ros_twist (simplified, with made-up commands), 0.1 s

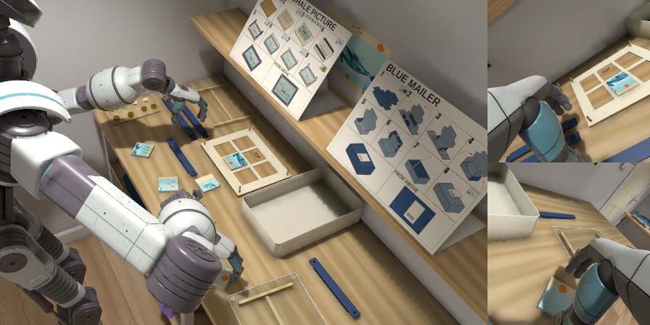R 435 -384 59, 0 -1 -100, 56 -83 1, 79, tips 21 9 153, 34 108 155, 9 108 155. L 615 209 135, 0 0 -100, -100 -2 0, 82, tips 22 -6 153, 33 -109 155, 9 -109 154. Base. Camera -12 -1177 1342, 39 62 -68, 87 -50 5

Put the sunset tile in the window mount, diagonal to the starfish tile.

right_twist: {linear: {x: -0.002, y: -0.009, z: -0.030}, angular: {x: 0.00, y: 0.00, z: 0.00}}
right_gripper: {position: 0.082}
right_thumb: {thumb_x: 0.000, thumb_y: 0.000, thumb_z: 0.000}
right_index: {index_x: 0.000, index_y: 0.009, index_z: 0.003}
right_middle: {middle_x: 0.000, middle_y: 0.000, middle_z: 0.000}
left_twist: {linear: {x: 0.000, y: 0.000, z: 0.000}, angular: {x: 0.00, y: 0.00, z: 0.00}}
left_gripper: {position: 0.082}
left_thumb: {thumb_x: 0.000, thumb_y: 0.000, thumb_z: 0.000}
left_index: {index_x: 0.000, index_y: 0.000, index_z: 0.000}
left_middle: {middle_x: 0.000, middle_y: 0.000, middle_z: 0.000}
cmd_vel: {linear: {x: 0.000, y: 0.000}, angular: {z: 0.00}}
